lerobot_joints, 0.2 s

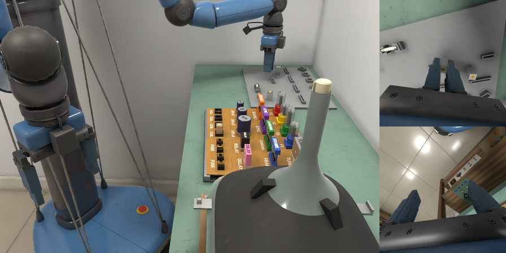R joints 17 -9 121 0 -113 -9, 357 -301 862, 0 0 -100, 14 99 0, 94. L joints 46 17 81 0 -97 -40, 399 549 806, 0 1 -100, -11 99 1, 15. Torso joints 698. Base. Camera 782 -547 1221, -48 72 -51, 84 55 -2
{"right_j1.pos": 17.3, "right_j2.pos": -8.6, "right_j3.pos": 121.1, "right_j4.pos": 0.2, "right_j5.pos": -112.6, "right_j6.pos": -9.0, "right_grip.pos": 100, "left_j1.pos": 46.1, "left_j2.pos": 16.8, "left_j3.pos": 80.7, "left_j4.pos": -0.3, "left_j5.pos": -97.0, "left_j6.pos": -39.8, "left_grip.pos": 16, "t1.pos": 697.9, "forward.pos": 0.0, "left.pos": 0.0, "turn_left.pos": 0.0}

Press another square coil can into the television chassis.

{"right_j1.pos": 17.3, "right_j2.pos": -8.6, "right_j3.pos": 121.1, "right_j4.pos": 0.2, "right_j5.pos": -112.6, "right_j6.pos": -8.9, "right_grip.pos": 100, "left_j1.pos": 41.4, "left_j2.pos": 11.8, "left_j3.pos": 89.6, "left_j4.pos": 0.2, "left_j5.pos": -101.3, "left_j6.pos": -32.6, "left_grip.pos": 0, "t1.pos": 697.9, "forward.pos": 0.1, "left.pos": 0.0, "turn_left.pos": 0.0}
